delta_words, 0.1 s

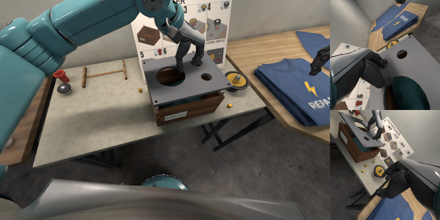R 395 200 212, 0 100 0, -57 0 82, 42, tips 15 18 124, 21 75 125, 4 75 125. L 76 263 326, 3 100 -7, -85 -1 -52, 36, tips 15 -21 124, 20 -71 125, 4 -73 125. Base. Camera 423, 0 86 51, 100 0 0

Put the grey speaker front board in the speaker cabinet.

R right 0 tipaway 0 open 1t500500500i500500500m500500500 L right 1 down 16 away 1 tipaway 0 close 15t502470491i500518495m500511497 B500500500
